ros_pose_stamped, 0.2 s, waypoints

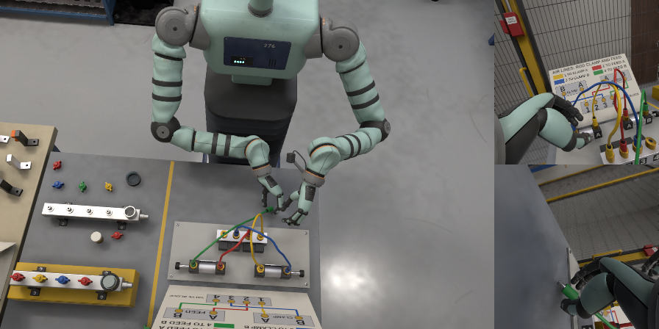R 436 89 875, 58 -9 -81, 57 75 33, 28, tips 13 19 104, 18 59 105, 3 59 105. L 513 114 1052, 25 -53 -81, -97 -20 -16, 21, tips 12 -22 105, 18 -56 105, 3 -57 105. Base. Camera 859 -43 2120, -42 4 -91, -5 100 6
right_pose: {position: {x: 0.4362, y: 0.0888, z: 0.8752}, orientation: {x: 0.345, y: 0.886, z: 0.067, w: 0.304}}
right_gripper: {position: 0.0275}
right_thumb: {thumb_x: 0.0131, thumb_y: 0.0193, thumb_z: 0.1041}
right_index: {index_x: 0.0175, index_y: 0.0595, index_z: 0.1051}
right_middle: {middle_x: 0.0035, middle_y: 0.0593, middle_z: 0.1051}
left_pose: {position: {x: 0.5132, y: 0.1135, z: 1.0524}, orientation: {x: 0.721, y: -0.620, z: 0.282, w: 0.129}}
left_gripper: {position: 0.0214}
left_thumb: {thumb_x: 0.0125, thumb_y: -0.0224, thumb_z: 0.1045}
left_index: {index_x: 0.0178, index_y: -0.0562, index_z: 0.1051}
left_middle: {middle_x: 0.0032, middle_y: -0.0567, middle_z: 0.1054}
base: {forward: 0.0000, left: 0.0000, turn_left: 0.000}

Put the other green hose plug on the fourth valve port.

right_pose: {position: {x: 0.4374, y: 0.0888, z: 0.8726}, orientation: {x: 0.344, y: 0.886, z: 0.068, w: 0.303}}
right_gripper: {position: 0.0278}
right_thumb: {thumb_x: 0.0132, thumb_y: 0.0190, thumb_z: 0.1041}
right_middle: {middle_x: 0.0035, middle_y: 0.0594, middle_z: 0.1050}
left_pose: {position: {x: 0.5131, y: 0.1134, z: 1.0524}, orientation: {x: 0.721, y: -0.620, z: 0.281, w: 0.128}}
left_gripper: {position: 0.0219}
left_thumb: {thumb_x: 0.0123, thumb_y: -0.0216, thumb_z: 0.1044}
left_index: {index_x: 0.0178, index_y: -0.0562, index_z: 0.1050}
left_middle: {middle_x: 0.0032, middle_y: -0.0573, middle_z: 0.1053}
base: {forward: -0.0001, left: -0.0001, turn_left: 0.000}
